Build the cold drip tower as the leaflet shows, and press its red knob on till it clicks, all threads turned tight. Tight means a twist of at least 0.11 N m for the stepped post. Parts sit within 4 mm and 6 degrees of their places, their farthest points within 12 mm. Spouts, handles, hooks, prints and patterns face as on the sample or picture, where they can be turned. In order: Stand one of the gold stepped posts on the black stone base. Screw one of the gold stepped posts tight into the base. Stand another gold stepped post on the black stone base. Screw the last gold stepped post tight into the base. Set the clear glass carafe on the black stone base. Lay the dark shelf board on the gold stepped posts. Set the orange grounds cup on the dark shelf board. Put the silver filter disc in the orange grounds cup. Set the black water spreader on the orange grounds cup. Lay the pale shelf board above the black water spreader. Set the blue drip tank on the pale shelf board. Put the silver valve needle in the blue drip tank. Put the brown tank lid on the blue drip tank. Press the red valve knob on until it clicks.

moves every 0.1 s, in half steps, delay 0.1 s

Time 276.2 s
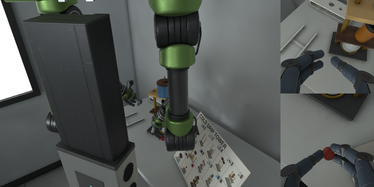C529 R510712511504599514600497494012t500486645i512514646m488515647e522639418 L477680546527582551588500453012t500515645i512486646m488486647e412633446

R519370540500526500500
R520372541500526500500
R520372541500526500500
R520374544500526500500
R521374546498526501500
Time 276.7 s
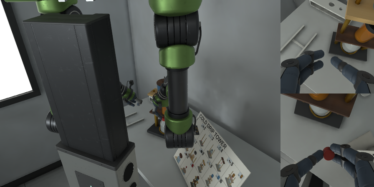C529 R514686520507599513597497476012t500486645i512514646m488515647e522639422 L477680546527582551588500453012t500515645i512486646m488486647e412633446

R520374548498526501500
R521376550500526500500
R519378556500526500500
R520380562501526502500
R519384567501526502500
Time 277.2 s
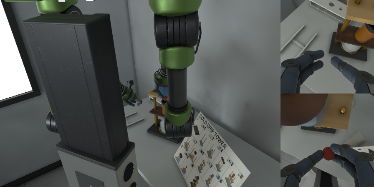C529 R518661530508599511591497459012t500486645i512514646m488515647e523639435 L477680546527582551588500453012t500515645i512486646m488486647e412633446

R519392572500526500500
R516406571500524500500
R512426564500520500500
R509446550500516500500
R505466534
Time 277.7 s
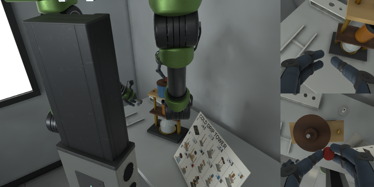C529 R522641545509599510583498444012t500486645i512514646m488515647e525634456 L477680546527582551588500453012t500515645i512486646m488486647e412633446

R502482517502506499500
hold
hold
hold
hold
R494500510499500498500
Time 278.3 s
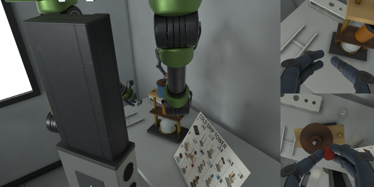C529 R522638548510599510581498441012t500486645i512514646m488515647e525632461 L477680546527582551588500453012t500515645i512486646m488486647e412633446

R487502523498500496500
R482502537497500495500
R479506541496500493500t500506498m500491497
R483508535
R488512520
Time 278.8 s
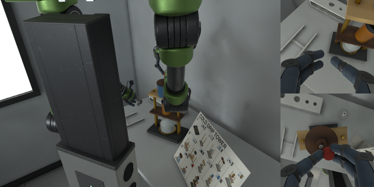C529 R520639553512599508580495441012t500486645i512514646m488515647e524630466 L477680546527582551588500453012t500515645i512486646m488486647e412633446

R495512507501500497500
R498514501
R501512497
R501512497
R501512497
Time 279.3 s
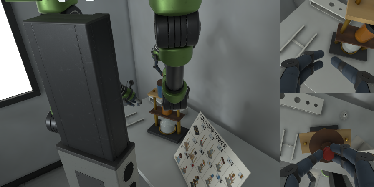C529 R519641556514599507580493441012t500485645i512514646m488515647e523629467 L476680546527582551588500453012t500515645i512486646m488486647e412633446

R499512498
R499512498
R499510498
hold
R500504496
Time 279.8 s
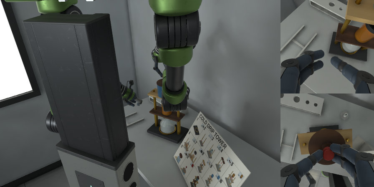C529 R519644556514599508580493441012t500485645i512514646m488515647e523630466 L477680546527582551588500453012t500515645i512486646m488486647e412633446

hold
R501502497
hold
hold
R499502498495500496500t500516493i500487495m500485494
R499502498493500492500t500528484i500477489m500475487
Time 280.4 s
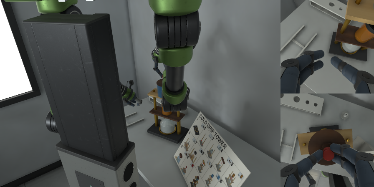C529 R519645556514599508580493441012t500485645i512514646m488515647e523630466 L477680546527582551588500453012t500515645i512486646m488486647e412633446

R499500498493500492500t500535476i500471484m500469482
R499500498t500534477
R501504497t500533479
R500510496t500531480i500471484m500468482
R500514496
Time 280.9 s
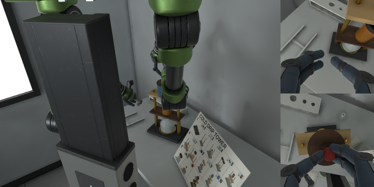C529 R519645556518598504580488441008t500488643i512513646m488514646e522629467 L476680546527582551588500453012t500515645i512486646m488486647e412633446

R501520497
R501524497
R503528496
R503530496t500532479m500470484
R503534496
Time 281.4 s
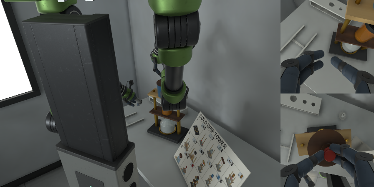C529 R519646556518598505580488441008t500489642i512513646m488514646e522629467 L476680546527582551588500453012t500515645i512486646m488486647e412633446

R503534496
hold
hold
hold
R504520495
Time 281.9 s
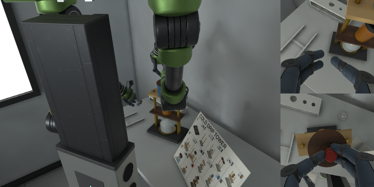C529 R518647556519598505580488441007t500491641i512515646m488515646e522629467 L476680545527582551588500453012t500515645i512486646m488486647e412633446

R504512495
R504504495
R504498498t500523487i500476489m500475489
R504498498t500508496i500491497m500491497
R503498496t500499500i500501500m500501500
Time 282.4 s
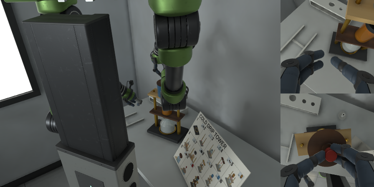C529 R519646556519598504580487441007t500491641i512515646m488515646e522629467 L476680546527582551588500453012t500515645i512486646m488486647e412634446

Rt500498500i500502500m500502500
Rt500498500i500503500m500503500
Rt500497500i500503500m500504500
Rt500488503i500509500m500509500
Rt500484504i500509500
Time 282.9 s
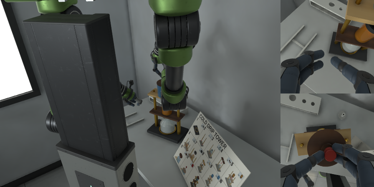C529 R519646556518598504580488441014t500487641i512518647m488518647e522629467 L476680546527582551588500453012t500515645i512486646m488486647e412633446

Rt500487503i500507500
Rt500495502i500503500m500502500
R499496498t500496501i500504500m500504500
R499486498t500494501i500507500m500507500
R498472496t500496500i500504500m500504500
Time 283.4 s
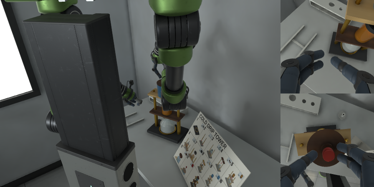C529 R519646556518598504580488441038t500472645i512527647m488527647e522629467 L477680546527582551588500453012t500515645i512486646m488486647e412633446

R494454489504498495500t500490500i500509500m500509500
R486440478510498492500m500507500
R473436460518496488500
R462440443526496481500
R456448433530496479500
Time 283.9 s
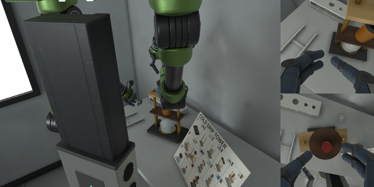C529 R517637554521597509580488442058t500462646i512537647m488537647e521629467 L477680546527582551588500453012t500515645i512486646m488486647e412633446

R457454435530496479500
R466462446524496482500
R476472461517498486500
R485484476510498492500
hold
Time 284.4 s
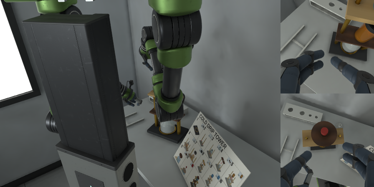C529 R510629543533591526580488442060t500461646i512537647m488537647e516634455 L476680546527582551588500453012t500515645i512486646m488486647e412633446

R497498495502500499500
hold
hold
hold
hold
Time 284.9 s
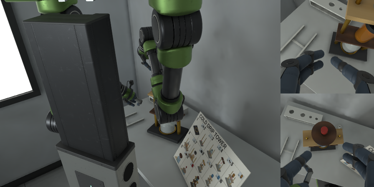C529 R509627542535589529580488441060t500461646i512537647m488537647e516635454 L477680546527582551588500453012t500515645i512486646m488486647e412633446

hold
hold
hold
hold
hold
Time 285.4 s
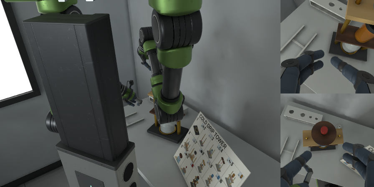C529 R509627542535589529580488441060t500461646i512537647m488537647e516635454 L477680546527582551588500453012t500515645i512486646m488486647e412633446

done
